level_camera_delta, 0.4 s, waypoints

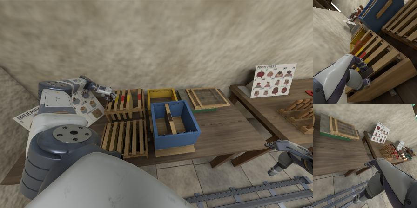R 445 439 131, 0 100 0, 58 0 81, 96, tips 15 -12 123, 24 106 124, 7 107 125, -10 40 66, -22 39 60. L -369 584 620, 8 98 16, -99 10 -11, 24, tips 14 -28 124, 23 -68 126, 6 -68 125, -10 -41 66, -21 -39 59. Base. Head 36 46. Camera 743, 0 72 70, 100 0 0

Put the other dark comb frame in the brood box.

R499500500t500501500i500500500m500500500r500500500l500500500 L500503500500500500508t501507501i500500500m501499501r500500500l501500500 B500500500 E499500
